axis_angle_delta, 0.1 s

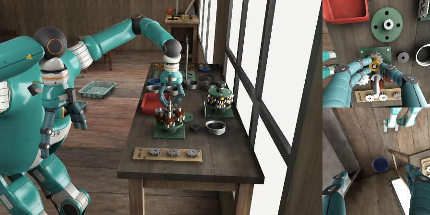R 387 -299 247, 1 1 -100, 0 100 1, 126, tips 0 -75 146, 12 74 147, -12 74 147. L 483 291 117, 0 0 -100, 99 14 0, 16, tips 0 16 144, 12 -18 146, -12 -18 146. Base. Camera 841 -865 633, -30 86 -41, 94 33 1

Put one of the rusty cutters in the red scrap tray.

right position: 0.0 0.0 0.0
left position: 0.0 0.0 0.0; gripper: 0.2; thumb: 0.0 -0.6 -0.2; index: 0.0 0.6 -0.2; middle: 0.0 0.6 -0.2
base: 0.0 0.0 0.0
